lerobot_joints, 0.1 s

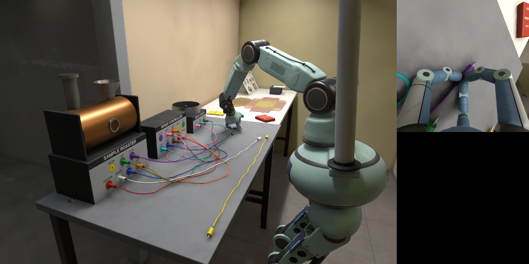R joints 32 56 83 122 -36 1, 434 -451 7, -12 -57 -81, -94 -20 28, 7, tips 0 -11 132, 11 7 130, -9 7 132. Torso joints 287. Base. Camera 4 1033 534, 40 -85 -34, -91 -42 -1
{"j1.pos": 31.6, "j2.pos": 56.3, "j3.pos": 83.5, "j4.pos": 122.0, "j5.pos": -36.1, "j6.pos": 0.8, "grip.pos": 5, "thumb_x.pos": 0.0, "thumb_y.pos": -10.8, "thumb_z.pos": 132.5, "index_x.pos": 11.0, "index_y.pos": 6.5, "index_z.pos": 130.3, "middle_x.pos": -8.9, "middle_y.pos": 6.7, "middle_z.pos": 132.2, "t1.pos": 287.4, "forward.pos": 0.0, "left.pos": 0.0, "turn_left.pos": 0.0}

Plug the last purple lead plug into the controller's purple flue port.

{"j1.pos": 31.3, "j2.pos": 54.0, "j3.pos": 85.5, "j4.pos": 122.2, "j5.pos": -36.2, "j6.pos": 0.3, "grip.pos": 0, "thumb_x.pos": 0.0, "thumb_y.pos": -7.7, "thumb_z.pos": 130.8, "index_x.pos": 7.7, "index_y.pos": 4.6, "index_z.pos": 129.5, "middle_x.pos": -6.2, "middle_y.pos": 4.0, "middle_z.pos": 129.5, "t1.pos": 287.3, "forward.pos": -0.1, "left.pos": 0.0, "turn_left.pos": 0.0}
